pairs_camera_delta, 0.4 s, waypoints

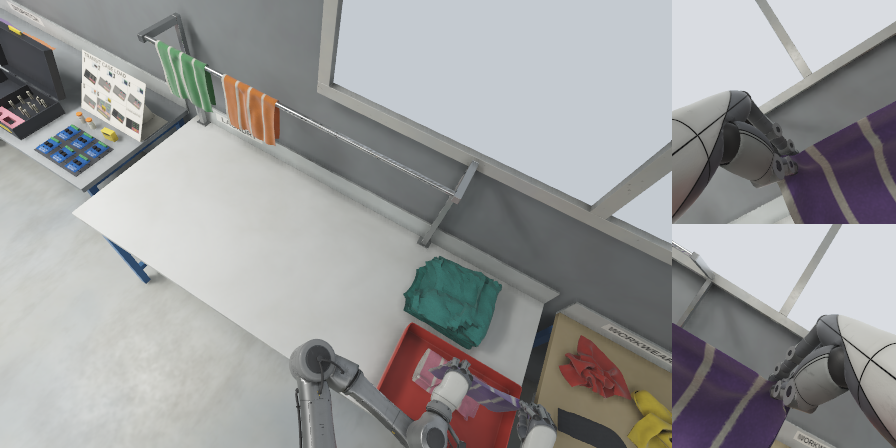R 526 508 1010, 22 -22 95, 41 -86 -30, 0, tips 17 41 134, 25 52 135, 3 50 134, -12 50 131. L 363 418 1046, 39 -12 91, -41 86 29, 0, tips 17 -41 135, 26 -52 135, 9 -54 135, -11 -51 132. Base. Camera 1461, 11 -53 -84

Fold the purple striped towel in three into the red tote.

R: position x=-26 y=+39 z=+22 rotation rx=-2.6 ry=-1.6 rz=+0.4 thumb thumb_x=+5 thumb_y=+42 thumb_z=-23 index index_x=-8 index_y=-24 index_z=-13 middle middle_x=+3 middle_y=-10 middle_z=-6 ring ring_x=+0 ring_y=+1 ring_z=+1 | L: position x=-25 y=+41 z=+21 rotation rx=-2.6 ry=-1.8 rz=+0.8 thumb thumb_x=+6 thumb_y=-45 thumb_z=-25 index index_x=-8 index_y=+23 index_z=-13 middle middle_x=-4 middle_y=+14 middle_z=-7 ring ring_x=+0 ring_y=+0 ring_z=+0 | base forward=+0 left=+0 turn_left=+0.0
